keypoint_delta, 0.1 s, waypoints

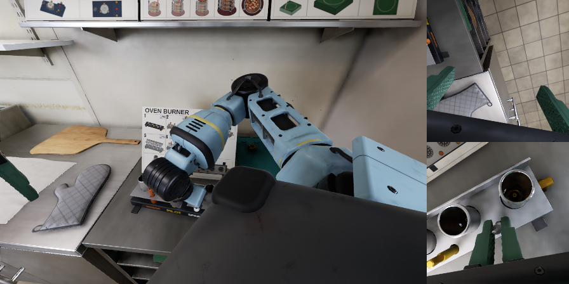R -58 439 297, 19 90 39, 90 0 -44, 10. L -315 199 95, 0 100 0, -57 0 -82, 110. Base. Head -55 36. Camera 538, 0 59 81, 100 0 0

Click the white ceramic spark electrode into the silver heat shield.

R500505500509500495491500505 L500500500 B500500500 E505500
